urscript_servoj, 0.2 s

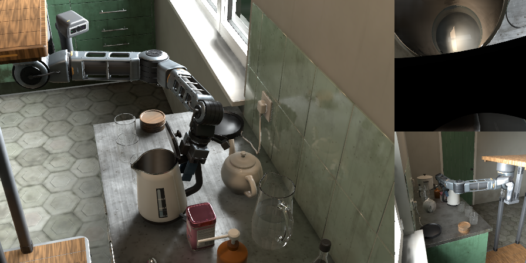R joints 3 87 86 78 -105 -95 95, 730 -411 141, -33 -2 -95, -5 100 0, 28. Torso joints 386. Camera 461 -1525 1114, 22 79 -58, 97 -26 1
servoj([0.0510, 1.5211, 1.5069, 1.3636, -1.8397, -1.6522, 1.6536])
rq_move(178)
set_torso([0.386])

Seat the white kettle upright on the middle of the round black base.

servoj([0.0609, 1.5230, 1.4782, 1.3162, -1.8889, -1.6944, 1.6729])
rq_move(255)
